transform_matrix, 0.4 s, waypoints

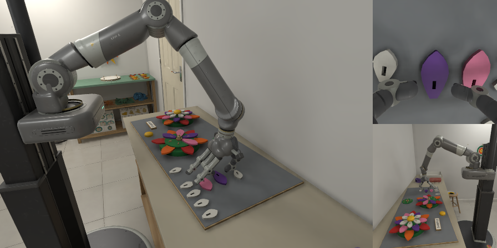R 605 -82 39, -8 7 -99, -97 -24 6, 46, tips 0 -36 158, 30 123 158, 0 33 160, -30 125 157. Base. Camera 362 -762 563, 15 91 -39, 98 -18 -3
matrix: 0.233 -0.969 -0.084 0.605 -0.969 -0.239 0.071 -0.082 -0.089 0.065 -0.994 0.039; gripper: 0.046; thumb: 0.000 -0.036 0.158; index: 0.030 0.123 0.158; middle: 0.000 0.033 0.160; ring: -0.030 0.125 0.157
base: 0.000 0.000 0.000

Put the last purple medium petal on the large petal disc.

matrix: 0.241 -0.967 -0.087 0.605 -0.967 -0.247 0.062 -0.081 -0.081 0.069 -0.994 0.024; index: 0.030 0.125 0.157; middle: 0.000 0.034 0.160
